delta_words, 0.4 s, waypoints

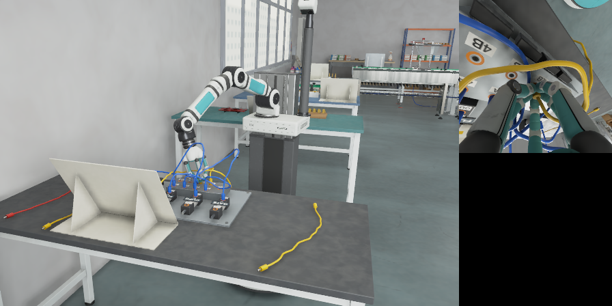R -129 611 1632, 28 95 -16, 81 -33 -48, 9, tips 0 -10 145, 11 -3 147, 8 11 146, -9 11 146, -11 -3 146. Base. Camera 1499, 0 29 96, 100 -1 0

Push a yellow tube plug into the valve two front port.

R down 2 tipaway 1 open 11t500521485i467510471m479472473r521472473l531509473 B500499500
